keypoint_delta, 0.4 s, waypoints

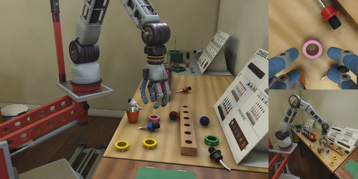R 75 320 817, 0 100 0, 57 0 -82, 41, tips 19 -29 147, 18 29 147, -18 29 146, -18 -29 147. Base. Camera 400, 0 31 95, 100 1 0

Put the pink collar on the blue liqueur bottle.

R501562503497500502503499495t500500500i500500500m500500500r500500500 B500500500
